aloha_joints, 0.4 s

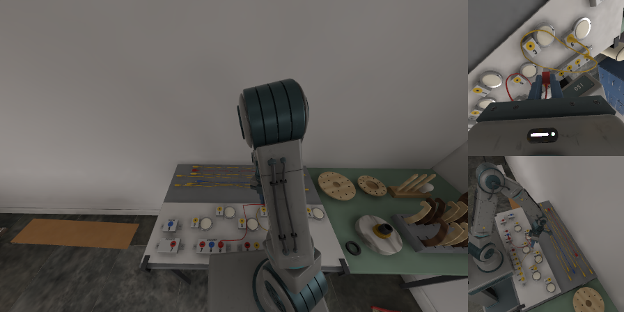R joints -28 23 -31 132 6 48 27, 347 -21 162, -35 -11 -93, -52 -80 29, 16. Torso joints 569. Base. Camera 5 144 785, 72 -5 -69, -7 -100 0
[-0.493, 0.408, -0.547, 2.301, 0.101, 0.843, 0.476, 0.14, 0.569, 0.000, 0.000, 0.000]

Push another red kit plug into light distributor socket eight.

[-0.414, 0.449, -0.409, 2.315, 0.196, 0.929, 0.229, 0.00, 0.569, 0.000, 0.000, 0.000]
